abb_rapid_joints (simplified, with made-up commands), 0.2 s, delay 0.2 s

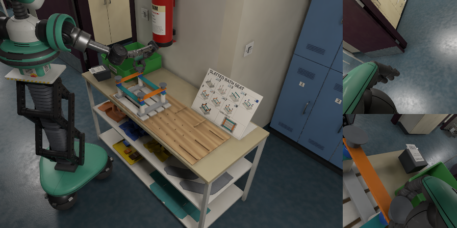R joints 18 58 -11 56 95 -90 -106, 375 -512 173, -1 0 -100, 18 98 0, 28, tips 15 26 123, 23 69 125, 6 68 124, -10 40 60, -21 40 55. L joints 28 121 -54 138 59 -26 54, 330 378 331, -1 0 -100, -100 -1 1, 96, tips 15 12 123, 21 -106 124, 4 -106 125, -13 -107 122, -28 -104 102. Torso joints 420. Base. Camera -1293 -977 1220, 76 10 -65, 15 -99 2
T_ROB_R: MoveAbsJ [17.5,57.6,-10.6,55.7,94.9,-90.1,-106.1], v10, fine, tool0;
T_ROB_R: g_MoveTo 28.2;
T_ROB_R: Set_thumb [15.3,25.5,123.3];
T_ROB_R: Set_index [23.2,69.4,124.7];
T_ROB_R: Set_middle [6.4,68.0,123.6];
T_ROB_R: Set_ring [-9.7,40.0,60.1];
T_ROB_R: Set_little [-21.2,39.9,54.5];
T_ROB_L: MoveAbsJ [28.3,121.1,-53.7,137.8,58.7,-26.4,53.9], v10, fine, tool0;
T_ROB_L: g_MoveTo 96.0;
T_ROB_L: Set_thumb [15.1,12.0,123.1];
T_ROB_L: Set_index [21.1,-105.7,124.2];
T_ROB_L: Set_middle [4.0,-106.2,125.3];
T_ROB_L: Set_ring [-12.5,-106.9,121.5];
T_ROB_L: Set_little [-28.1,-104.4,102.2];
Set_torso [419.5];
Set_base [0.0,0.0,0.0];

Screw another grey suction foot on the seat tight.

T_ROB_R: MoveAbsJ [-22.6,62.3,13.9,84.7,93.8,-51.4,-52.0], v1000, fine, tool0;
T_ROB_R: g_MoveTo 13.1;
T_ROB_R: Set_thumb [16.8,42.0,119.5];
T_ROB_R: Set_index [22.2,62.4,123.5];
T_ROB_R: Set_middle [6.2,63.5,122.5];
T_ROB_R: Set_ring [-9.8,40.1,58.0];
T_ROB_R: Set_little [-21.3,41.1,51.8];
T_ROB_L: MoveAbsJ [28.1,120.8,-53.4,137.6,58.8,-26.5,53.8], v10, fine, tool0;
Set_base [0.1,0.2,0.0];
